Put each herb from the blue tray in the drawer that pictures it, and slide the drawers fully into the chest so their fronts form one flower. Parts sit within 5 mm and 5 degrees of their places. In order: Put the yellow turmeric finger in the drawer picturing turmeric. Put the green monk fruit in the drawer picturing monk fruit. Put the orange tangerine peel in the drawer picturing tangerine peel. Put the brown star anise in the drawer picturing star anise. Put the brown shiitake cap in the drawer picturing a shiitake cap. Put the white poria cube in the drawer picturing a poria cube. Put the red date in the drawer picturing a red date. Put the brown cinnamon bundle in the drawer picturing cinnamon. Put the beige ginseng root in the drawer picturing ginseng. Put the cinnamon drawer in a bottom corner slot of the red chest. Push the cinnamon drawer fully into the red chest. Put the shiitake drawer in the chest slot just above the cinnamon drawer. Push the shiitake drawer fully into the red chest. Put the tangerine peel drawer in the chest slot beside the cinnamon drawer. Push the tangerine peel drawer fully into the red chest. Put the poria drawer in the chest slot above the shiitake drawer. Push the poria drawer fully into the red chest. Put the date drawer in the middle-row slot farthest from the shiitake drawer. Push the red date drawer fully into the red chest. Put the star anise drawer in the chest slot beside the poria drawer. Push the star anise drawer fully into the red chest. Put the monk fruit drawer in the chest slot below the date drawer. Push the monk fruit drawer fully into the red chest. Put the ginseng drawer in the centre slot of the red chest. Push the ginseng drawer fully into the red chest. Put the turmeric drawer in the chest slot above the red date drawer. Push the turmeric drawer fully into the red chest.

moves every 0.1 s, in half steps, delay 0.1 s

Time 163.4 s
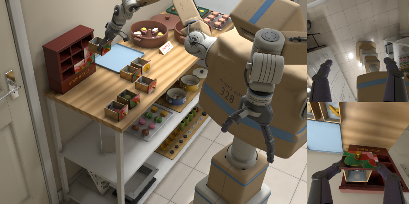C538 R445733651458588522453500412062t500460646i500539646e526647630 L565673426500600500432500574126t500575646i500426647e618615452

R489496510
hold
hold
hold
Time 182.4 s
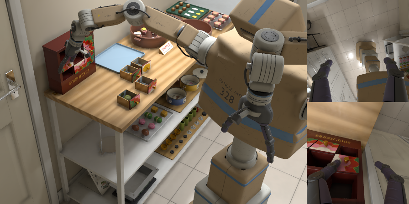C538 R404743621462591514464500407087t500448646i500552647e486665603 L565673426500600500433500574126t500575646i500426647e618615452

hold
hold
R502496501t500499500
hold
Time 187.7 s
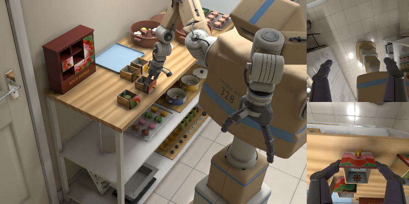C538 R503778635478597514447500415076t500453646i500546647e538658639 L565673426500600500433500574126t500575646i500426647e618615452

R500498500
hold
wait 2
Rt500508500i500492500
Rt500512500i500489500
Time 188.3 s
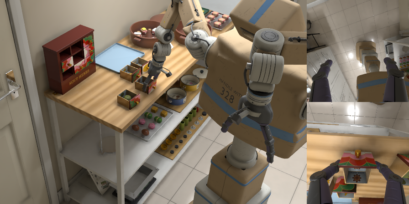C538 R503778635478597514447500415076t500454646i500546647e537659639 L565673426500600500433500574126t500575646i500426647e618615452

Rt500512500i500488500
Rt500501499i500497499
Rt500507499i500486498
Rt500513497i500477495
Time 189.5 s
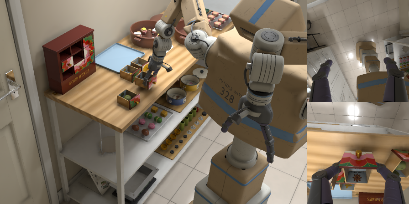C538 R502769635478597514447500415062t500461646i500539646e541653637 L565673427500600500433500574126t500575646i500426647e618615452

R468428496501498502500
R441440495
R421450494501498504500
R409456493503498505500
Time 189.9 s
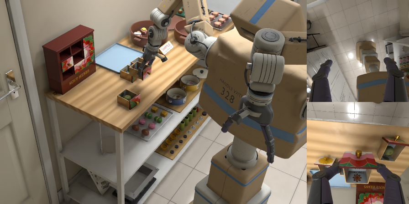C538 R494756635477596514448500415062t500461646i500539647e541642631 L565673426500600500432500574126t500575646i500426647e618615452

R403454491502496507500
R406454490502496507500
R407454490502496507500
R406454490503496505500
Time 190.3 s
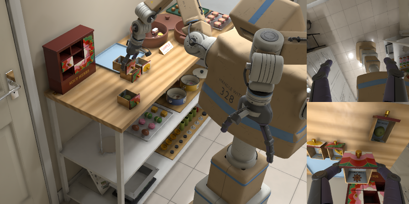C538 R473747633473595515450500413062t500461646i500539647e532640628 L564673426500600500433500574126t500575646i500426647e618615452

R403456491503496505500
R403454491504498507500
R404456494504498507500
R412460498502496507500
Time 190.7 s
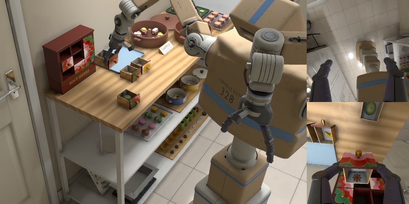C538 R453738631470594517452500412062t500461646i500539647e521640624 L564673426500600500433500574126t500575646i500426647e618615452

R418468505
R431478517501498504500
R444488525
R459492522
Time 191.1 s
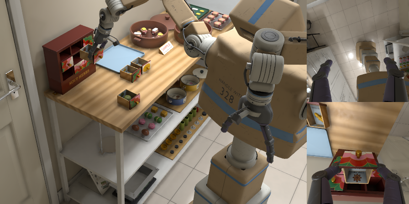C538 R436733633468593517453500412062t500461646i500539647e511644620 L564673426500600500433500574126t500575646i500426647e618615452

R475494516
R492496508
hold
hold
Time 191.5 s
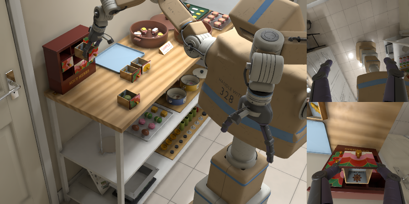C538 R431733636467593517453500411062t500461646i500539647e507647619 L564673426500600500433500574126t500575646i500426647e618615452

hold
hold
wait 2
R504494499
hold
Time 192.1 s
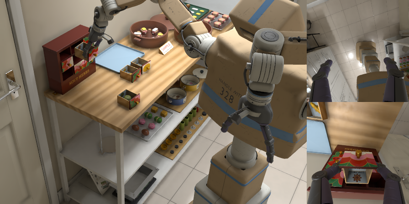C538 R431733636467593517454500411062t500461646i500539647e507647619 L564673426500600500433500574126t500575646i500426647e618615452

hold
hold
R501496504501500502500
R496498509503498505500
R493498511503498505500
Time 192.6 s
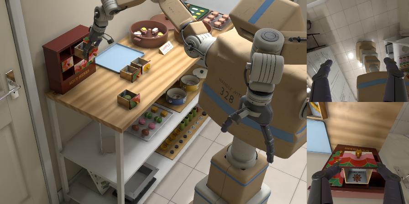C538 R431733637466592518454500411062t500461646i500539647e507647619 L565673426500600500433500574126t500575646i500426647e618615452

R493498511
R496500509
R496500509
R490494508499504498500
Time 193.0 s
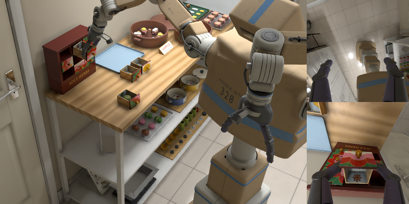C538 R429734639465592518454500411062t500461646i500539647e506648619 L565673426500600500433500574126t500575646i500426647e618615452

R483490508498506493500
R477486509495510488500
R473486509491512487500
R472488511492510490500
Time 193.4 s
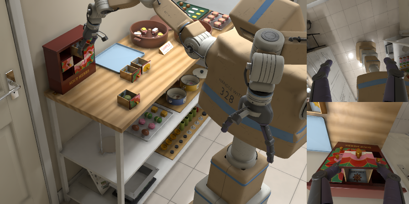C538 R424732641471594517450500414062t500461646i500539647e500651615 L565673426500600500433500574126t500575646i500426647e618615452

R473492516495506495500
R475494516
R482496514
R492496508
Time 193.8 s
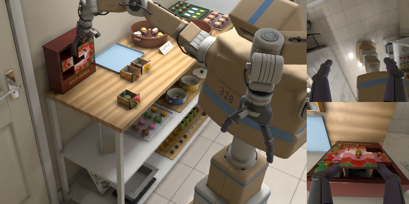C538 R418732644476596515446500416062t500461646i500539647e490658607 L564672426500600500433500574126t500575646i500426647e619615452

hold
hold
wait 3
R506496500
hold
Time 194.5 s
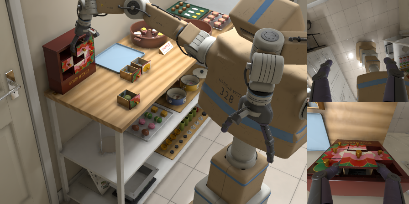C538 R417732644475596515447500416062t500461646i500539647e488661605 L565673426500600500433500574126t500575646i500426647e618615452

hold
Rt500509499i500486498
Rt500501500i500499500
R507494498t500498500i500502500
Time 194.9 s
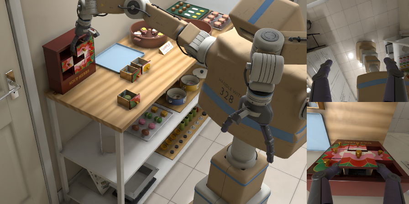C538 R417732645475596515447500416063t500460646i500540647e488661606 L565673426500600500433500574126t500575646i500426647e618615452

Rt500496500i500504500
Rt500489500i500510500
Rt500487500i500512500
R506498500t500491500i500508500
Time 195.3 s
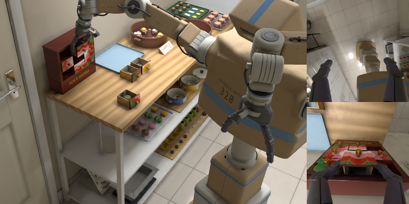C538 R417731644475596515447500415077t500453646i500547647e489660606 L565673426500600500433500574126t500575646i500426647e618615452

Rt500497500
hold
hold
R512496495
R520494489
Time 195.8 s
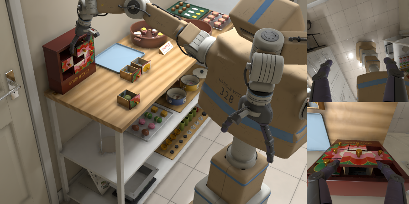C538 R417732645475596515447500415088t500447646i500552647e489660606 L564673426500600500433500574126t500575646i500426647e618615452

R528490478500496500500
R537488468500490500500
R533486461501484498500
R517486457501476498500
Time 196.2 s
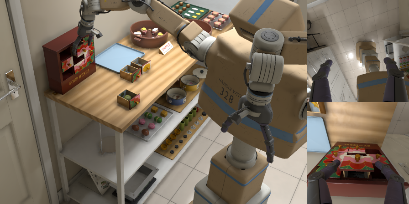C538 R421731641475596514449500414088t500447646i500552647e493654609 L564673426500600500433500574126t500575646i500426647e619615452

R499488465501476498500
R484492483500482500500
R475494500500488500500
R472496513
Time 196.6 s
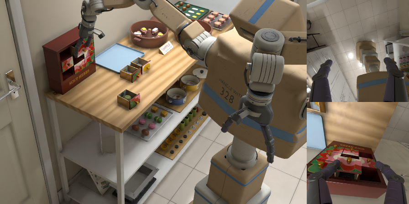C538 R421729634474596511463500407088t500447646i500552647e495651609 L565673426500600500433500574126t500575646i500426647e618615452

R473496518
R479496515
R489496510
hold
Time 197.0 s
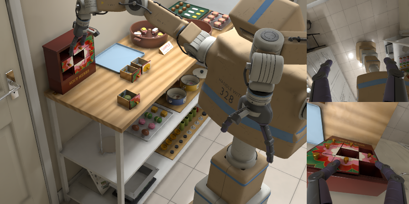C538 R415729637474596511465501406088t500447646i500552647e489657604 L564673426500600500433500574126t500575646i500426647e618615452

hold
hold
hold
R512496495
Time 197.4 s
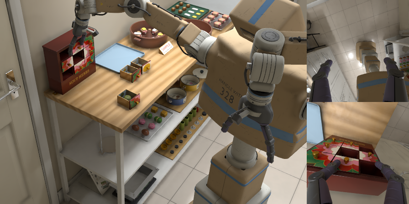C538 R415729637474596510464500407088t500448646i500552647e488659604 L565673426500600500433500574126t500575646i500426647e618615452

R521496489
R534496480
R543494476
R541494478
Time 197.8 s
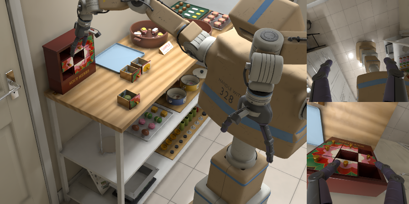C538 R418729635473596510465500406088t500447646i500552647e492654607 L564673426500600500433500574126t500575646i500426647e618615452

R531496485
R517498492
hold
hold
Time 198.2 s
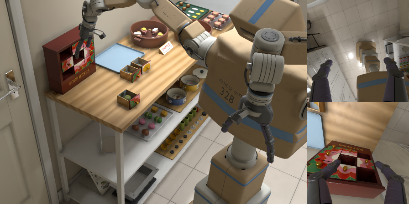C538 R423729632473596511465500406088t500447646i500552647e497650611 L565673426500600500433500574126t500575646i500426647e618615452

hold
hold
B505501500
B515502500
